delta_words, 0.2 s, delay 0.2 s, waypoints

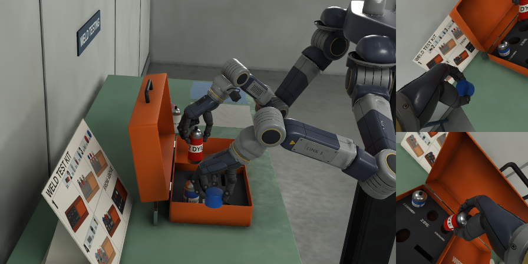R 38 647 1434, 0 100 0, -97 0 -23, 37, tips 15 20 124, 24 72 125, 7 73 125, -10 42 56, -22 42 51. L 82 625 1063, 0 100 0, 94 0 -34, 37, tips 15 -20 124, 24 -72 125, 6 -72 125, -10 -43 56, -22 -42 51. Base. Camera 837, 3 40 92, 100 -7 0

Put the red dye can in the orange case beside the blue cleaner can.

R left 10 down 40 near 60 cw 1 close 14t502523494i498488497m499488496r500499501l501499501 L right 0 close 16t501486497i500507498m500506498r499500500l500500500 B500500500
